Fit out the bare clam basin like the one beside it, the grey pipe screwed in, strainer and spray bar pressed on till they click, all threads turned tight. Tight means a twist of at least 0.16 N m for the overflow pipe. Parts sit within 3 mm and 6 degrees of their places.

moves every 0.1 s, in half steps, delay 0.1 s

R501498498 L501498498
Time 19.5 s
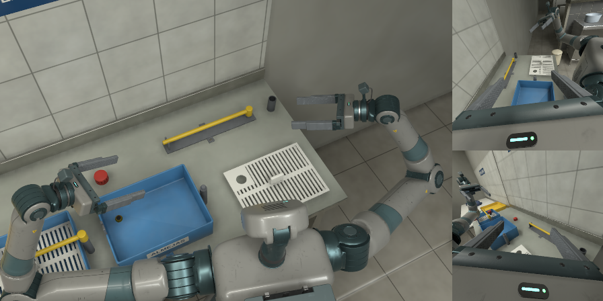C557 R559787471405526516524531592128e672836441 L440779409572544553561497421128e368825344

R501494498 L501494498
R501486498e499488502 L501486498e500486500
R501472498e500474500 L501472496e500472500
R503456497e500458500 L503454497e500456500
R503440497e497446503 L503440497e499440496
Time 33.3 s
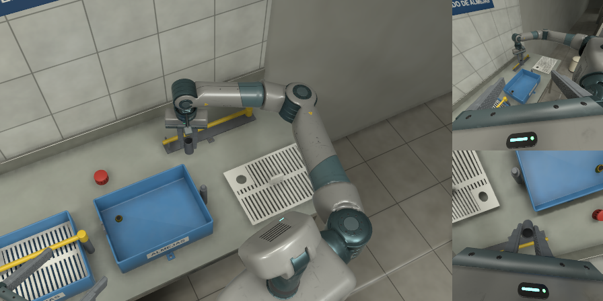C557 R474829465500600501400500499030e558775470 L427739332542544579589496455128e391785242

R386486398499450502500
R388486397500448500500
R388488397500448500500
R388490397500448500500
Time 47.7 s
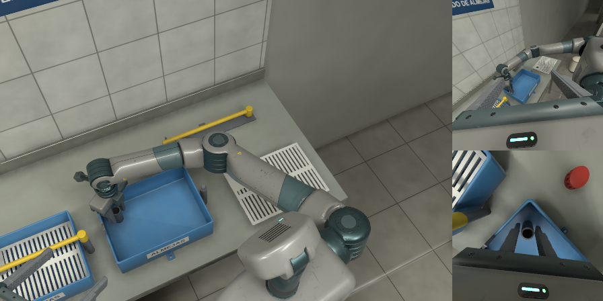C557 R418854415500600501536500593041e502789435 L427739332542544579589496455128e391784242

R503498499500346500500
R502496501502346501500
R502496501502346501500
R503496499500346500500
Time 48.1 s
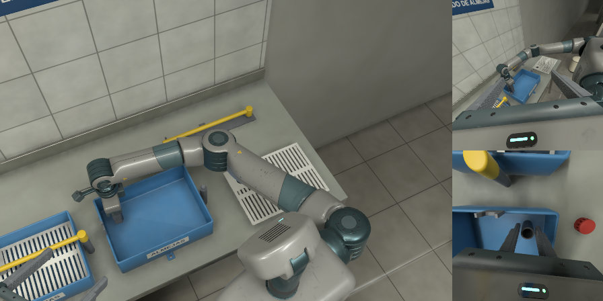C557 R418854415499600500458499591041e502788436 L427739332542544579589496455128e391784242

R504498499501346498500
R504498499501346498500
R503498499500346500500
R503498499500346500500
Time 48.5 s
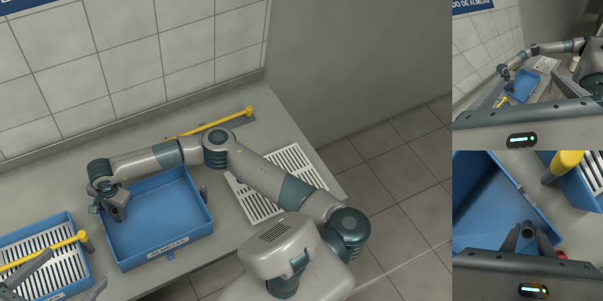C557 R418854416500600501405499532041e502786436 L427739332542544579589496455128e391784242

R502498501500350500500
R504498501502364501500
R503498499502390501482
R503498499500448500500
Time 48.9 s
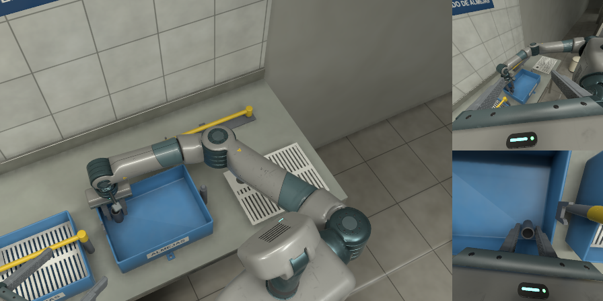C557 R418854416499600500411500455041e502784436 L427739332542544579589496455128e391784242

R503498499500510500500e492512491
R504498499500570500500e497512495
R504498499500608500500
R504498499500630500500
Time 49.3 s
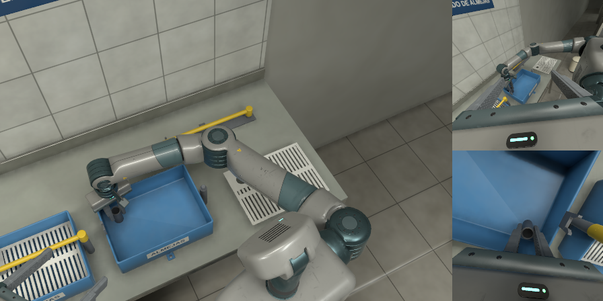C557 R418854416499600500417500445030e502785436 L427739332542544579589496455128e391784242

R504498499498640499504
R503498499499644502500
R503498499499646502500
R503498499499646502500
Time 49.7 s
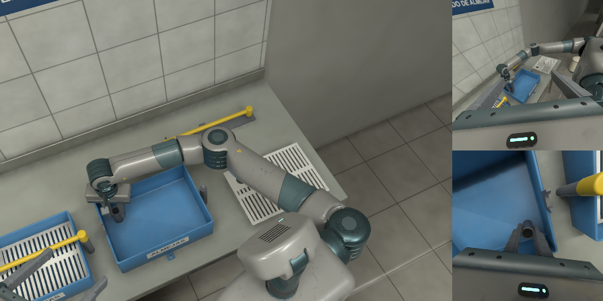C557 R418854416500600501401500511030e502785436 L427739332542544579589496455128e391784241

R503498499499646502500e496518492
R503498499499646502500
R503498499499646504500
R503498499499646504500
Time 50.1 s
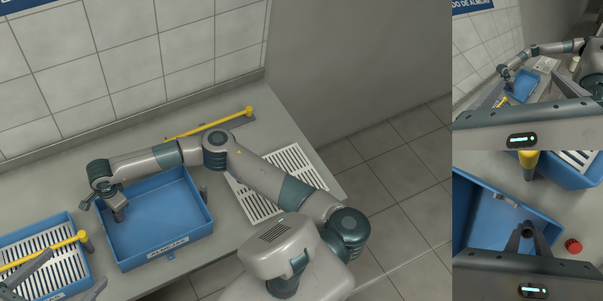C557 R419854415500600501436500577030e501787435 L427739332542544579589496455128e391784242

R502498501499644504500
R502498501499628502500
R502498501501612503500
R502498501501596503500
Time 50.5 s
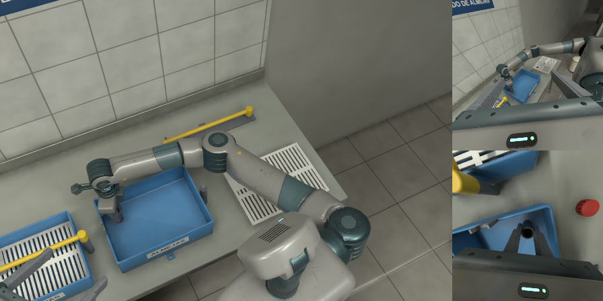C557 R419854415500600500506500600030e502789435 L427739332542544579589496455128e391784242

R502498501501586503500
R502498501501576503500
R502498501501568503500
R502498501501556503500
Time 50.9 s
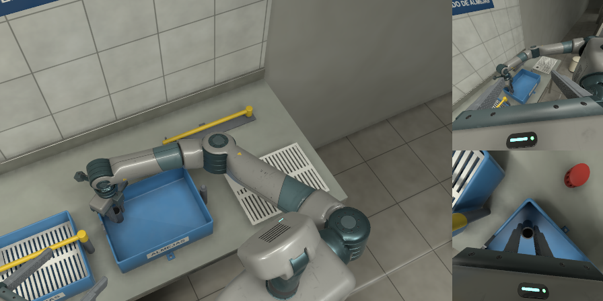C557 R419854415500600500551500586030e502790435 L427739332542544579589496455128e391784242

R502498501499546502500
R502498501500530500500
hold
hold
